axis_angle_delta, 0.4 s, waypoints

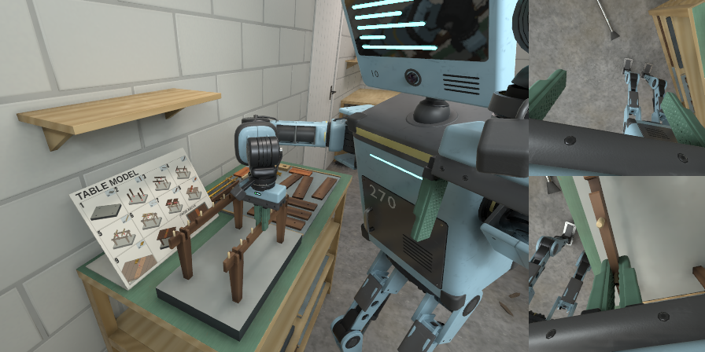R 419 -143 188, -1 -1 -100, 63 -78 0, 7. L 400 318 440, 0 0 -100, 0 -100 0, 110. Base. Camera 662 416 621, -37 -83 -43, -92 40 1

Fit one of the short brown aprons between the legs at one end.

right gripper: 2.6
left position: 0.0 0.0 0.0
base: 0.0 0.0 0.0
